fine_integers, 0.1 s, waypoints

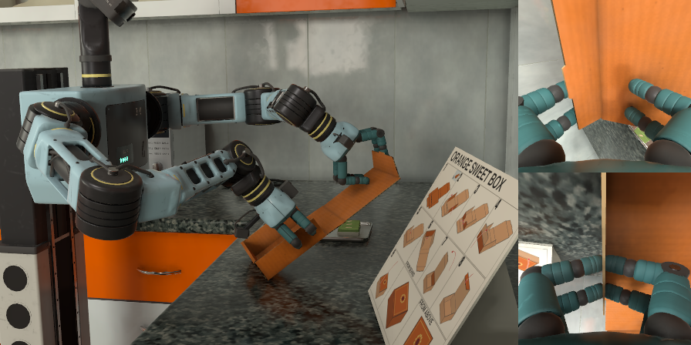R 515 -71 929, 61 26 -74, -41 91 -2, 0, tips 19 -6 106, 19 5 106, -19 5 107, -19 -7 107. L 628 99 1048, 72 29 -63, -59 -24 -77, 48, tips 19 32 115, 19 -32 116, -19 -32 115, -19 32 115. Base. Camera 723 -1338 1283, -23 96 -16, 97 23 -2
51451,-7140,92926,-5216,23599,1744,0,1856,-614,10633,1857,511,10642,-1857,460,10695,-1857,-661,10692,62754,9854,104761,-19377,13058,-6263,4820,1857,3194,11548,1857,-3247,11584,-1857,-3179,11537,-1857,3164,11526,0,0,0

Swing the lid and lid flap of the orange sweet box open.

51418,-7080,92955,-5192,23752,1814,0,1856,310,9992,1857,-1156,8855,-1857,-1177,8774,-1857,942,9215,59951,8673,102761,-19712,13324,-5946,4685,1857,3259,11551,1857,-3147,11485,-1857,-3181,11528,-1857,3162,11536,1,-17,-7
